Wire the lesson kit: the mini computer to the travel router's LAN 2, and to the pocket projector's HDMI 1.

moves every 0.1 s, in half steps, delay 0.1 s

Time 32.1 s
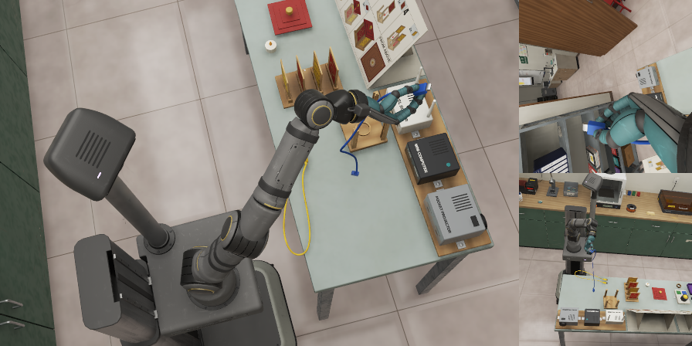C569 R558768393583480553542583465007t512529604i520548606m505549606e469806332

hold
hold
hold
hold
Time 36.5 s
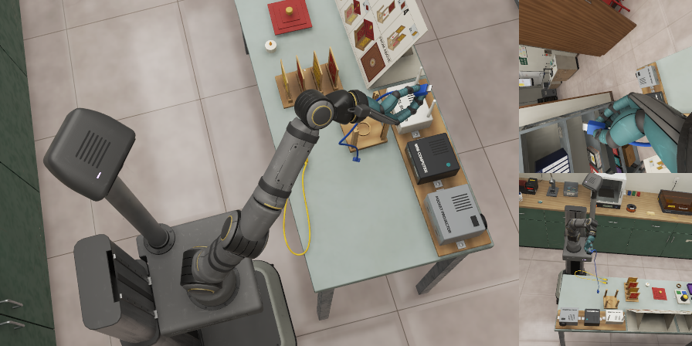C569 R558768393583480552542584465007t513529604i520548605m505549606e469806332

hold
hold
hold
hold
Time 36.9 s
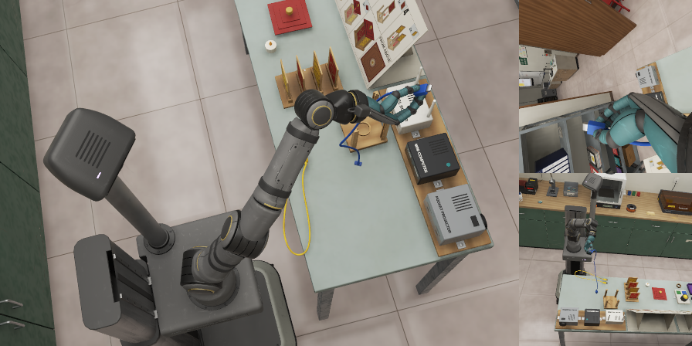C569 R558768393583480552542584465007t513529604i520548605m505549606e469806332

hold
hold
hold
hold
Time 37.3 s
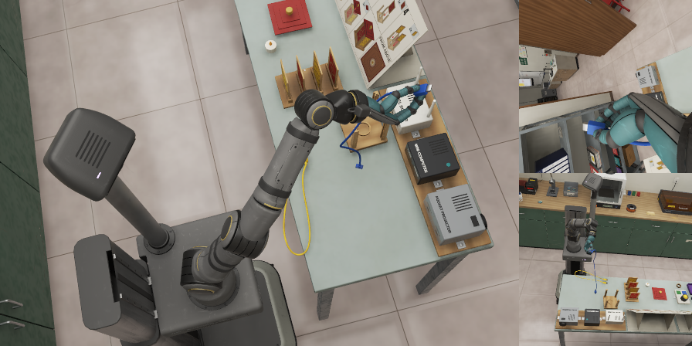C569 R558768393583480552542584465007t513529604i520548605m505549606e469806332

hold
hold
hold
hold
